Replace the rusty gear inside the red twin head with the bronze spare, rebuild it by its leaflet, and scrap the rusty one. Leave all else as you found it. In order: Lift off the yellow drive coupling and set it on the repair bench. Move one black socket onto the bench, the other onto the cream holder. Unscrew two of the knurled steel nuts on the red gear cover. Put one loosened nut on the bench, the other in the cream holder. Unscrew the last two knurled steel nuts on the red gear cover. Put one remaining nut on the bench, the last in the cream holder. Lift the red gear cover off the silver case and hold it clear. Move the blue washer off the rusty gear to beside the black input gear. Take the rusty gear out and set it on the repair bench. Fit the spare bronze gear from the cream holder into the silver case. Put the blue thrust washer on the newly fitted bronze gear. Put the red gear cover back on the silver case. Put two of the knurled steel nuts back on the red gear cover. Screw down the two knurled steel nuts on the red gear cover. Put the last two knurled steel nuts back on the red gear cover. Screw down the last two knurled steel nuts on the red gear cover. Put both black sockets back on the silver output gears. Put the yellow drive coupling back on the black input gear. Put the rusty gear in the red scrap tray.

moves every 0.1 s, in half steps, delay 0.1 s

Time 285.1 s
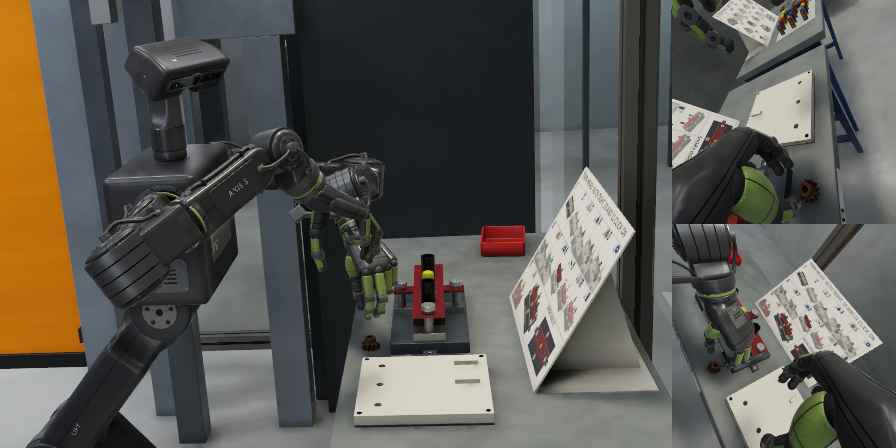C516 R500623611500600500591500542063t515508624i524586625m506586626r490540566l479539559e429599548 L509657646500600500460500592030t515476624i524431625m506431625r490459566l478461560e511622744

L502540504501518498500
L502540504498518499500e495516511
L501534506498516499500
L499526504500510500500
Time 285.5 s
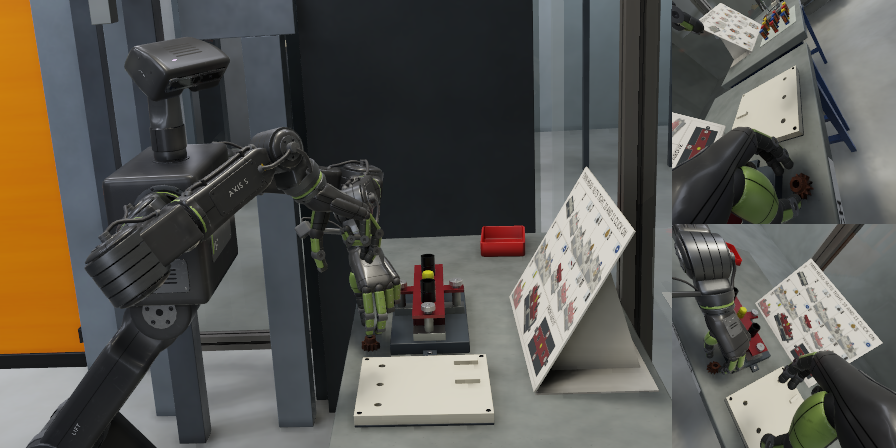C516 R500623611500600500591500542063t515508624i524586625m506586626r490540566l479539559e429599548 L510666646500600500472501596030t515476624i524431625m506431625r490459566l478461560e510626746

L499520502500504500500
L499510502
hold
hold
